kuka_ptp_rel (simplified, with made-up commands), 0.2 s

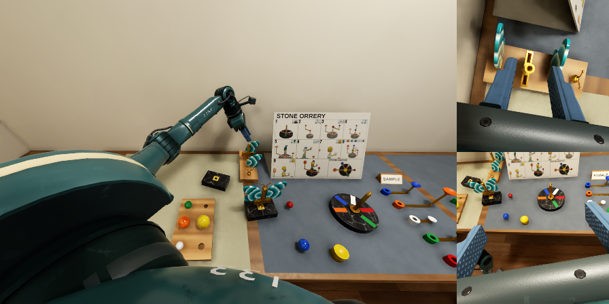R joints 75 114 -36 107 -30 80 -40, 299 -389 503, 57 65 -51, 77 -63 6, 110. L joints 56 44 -30 66 -105 88 -46, 603 354 170, 30 -40 -87, -80 -60 0, 36. Torso joints 456. Base. Head 39 39. Camera 96 54 546, 60 49 -63, 63 -77 0

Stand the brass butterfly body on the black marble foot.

L: PTP_REL {A1 -0.75, A2 -0.38, A3 -0.36, A4 -0.43, A5 -0.43, A6 -1.10, A7 -0.17}
